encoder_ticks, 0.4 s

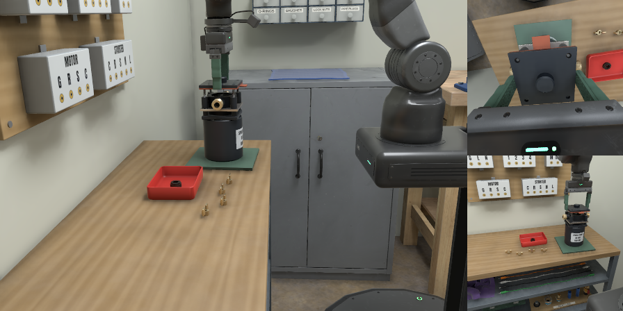R joints -7 29 87 0 63 13, 533 -12 207, 0 0 -100, 11 99 0, 94. Torso joints 458. Camera 439 1136 370, 6 -95 -30, -100 -5 -3
1974,2383,3041,2048,2767,2192,94,458

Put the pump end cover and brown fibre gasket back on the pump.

1974,2394,3051,2048,2747,2192,84,459
